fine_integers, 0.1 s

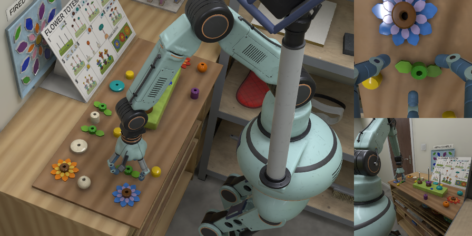R 313 325 45, 0 0 -100, 96 -27 0, 74, tips 0 -46 147, 39 22 147, -39 23 147. Base. Camera -184 1170 1378, 26 -62 -74, -88 -47 8
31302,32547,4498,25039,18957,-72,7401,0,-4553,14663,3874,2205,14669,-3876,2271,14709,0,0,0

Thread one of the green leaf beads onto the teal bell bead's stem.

31305,32550,3398,25046,18957,-32,6044,0,-3753,14563,2774,1604,14469,-2876,1671,14509,-3,-3,-1
